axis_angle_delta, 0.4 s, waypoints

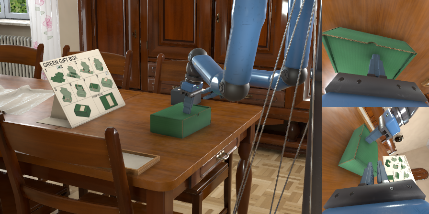R 455 -179 120, 41 88 -24, 33 11 94, 15. L 454 -26 87, 21 1 -98, -5 100 0, 0. Base. Camera -587 1659 636, 55 -79 -26, -82 -57 0

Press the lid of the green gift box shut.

right position: 2.8 -3.1 0.1; rotation: -0.60 0.27 -0.75 23.6; gripper: 3.0
left position: 0.5 2.5 3.4; rotation: 0.28 0.96 -0.07 0.9; gripper: 0.0
base: 0.0 0.0 0.0
